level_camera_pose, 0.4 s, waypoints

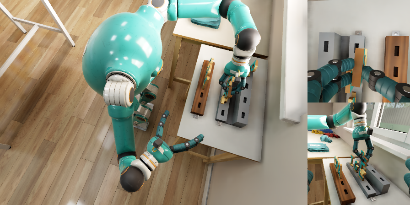R 98 570 145, 70 7 71, 71 -22 -67, 126, tips 0 -75 146, 12 74 147, -12 74 147. L 334 658 331, 8 94 -33, -94 19 30, 7, tips 0 11 145, 12 -12 146, -12 -13 146. Base. Camera 1647, 0 92 38, 100 0 0
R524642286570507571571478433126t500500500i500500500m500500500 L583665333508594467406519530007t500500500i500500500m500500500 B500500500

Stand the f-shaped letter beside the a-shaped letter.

L568674345509594468407519530000t500484492i500513494m500512495 B499500500
